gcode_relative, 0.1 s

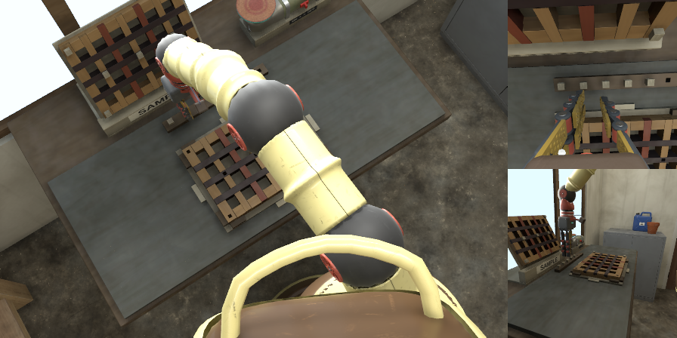R 650 317 102, -1 -1 -100, 41 -91 1, 26. Camera 73 235 1479, 28 -3 -96, -15 -99 -1

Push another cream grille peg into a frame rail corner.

G91 G1 X0.8 Y3.1 Z-6.7
